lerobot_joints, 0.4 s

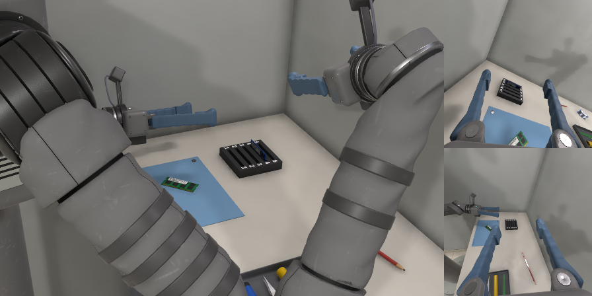R joints 24 38 17 122 -117 110 -79, 472 -240 1148, 39 84 -38, 91 -28 32, 84. L joints -22 6 -18 130 -9 -25 -140, 485 111 921, 97 -23 -6, -19 -92 34, 124. Camera -137 -809 1495, 52 69 -51, 81 -58 3
{"right_j1.pos": 23.9, "right_j2.pos": 38.2, "right_j3.pos": 16.6, "right_j4.pos": 122.0, "right_j5.pos": -116.9, "right_j6.pos": 109.7, "right_j7.pos": -79.3, "right_grip.pos": 68, "left_j1.pos": -21.6, "left_j2.pos": 6.2, "left_j3.pos": -17.6, "left_j4.pos": 129.8, "left_j5.pos": -9.2, "left_j6.pos": -24.6, "left_j7.pos": -139.9, "left_grip.pos": 100}

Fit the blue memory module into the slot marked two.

{"right_j1.pos": 31.0, "right_j2.pos": 34.0, "right_j3.pos": -10.5, "right_j4.pos": 131.1, "right_j5.pos": -157.7, "right_j6.pos": 104.3, "right_j7.pos": -38.8, "right_grip.pos": 68, "left_j1.pos": -47.2, "left_j2.pos": 5.3, "left_j3.pos": -12.7, "left_j4.pos": 136.7, "left_j5.pos": -17.9, "left_j6.pos": -1.7, "left_j7.pos": -143.1, "left_grip.pos": 100}
